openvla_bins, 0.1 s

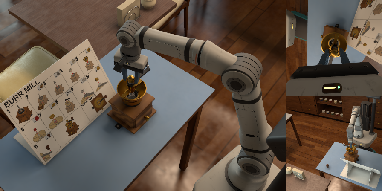R -45 -64 1313, -1 60 80, -93 -30 21, 35. Camera 1245, 1 -60 -80

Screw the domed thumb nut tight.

127 128 128 129 103 95 81
